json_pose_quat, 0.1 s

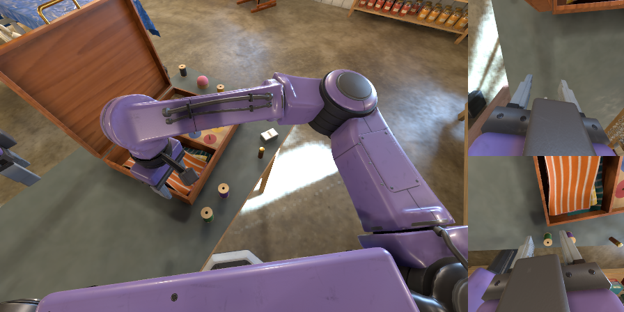R 331 113 160, 0 0 -100, 85 -53 0, 54. L 397 468 168, -3 0 -100, -72 -69 2, 54. Base. Camera 119 -8 583, 53 -7 -84, -12 -99 0
{"right": {"position": [0.331, 0.113, 0.160], "rotation": [0.001, 0.874, 0.486, 0.001], "gripper": 0.054}, "left": {"position": [0.397, 0.468, 0.168], "rotation": [0.007, 0.920, -0.391, -0.011], "gripper": 0.054}, "base": [0.000, 0.000, 0.000]}

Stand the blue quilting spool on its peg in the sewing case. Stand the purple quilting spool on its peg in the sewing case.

{"right": {"position": [0.333, 0.103, 0.156], "rotation": [0.002, 0.874, 0.486, 0.000]}, "left": {"position": [0.404, 0.490, 0.164], "rotation": [0.010, 0.956, -0.292, -0.033]}}
